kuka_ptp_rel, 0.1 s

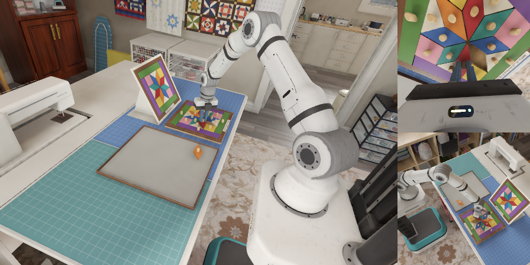R joints 47 55 88 0 37 7, 471 -444 50, 0 -1 -100, -81 -59 0, 11. Torso joints 530. Base. Camera 270 488 662, 18 -78 -59, -94 -31 12

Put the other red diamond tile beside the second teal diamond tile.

PTP_REL {A1 0.00, A2 0.14, A3 0.06, A4 0.00, A5 -0.21, A6 0.00}
GRIP(0.4)
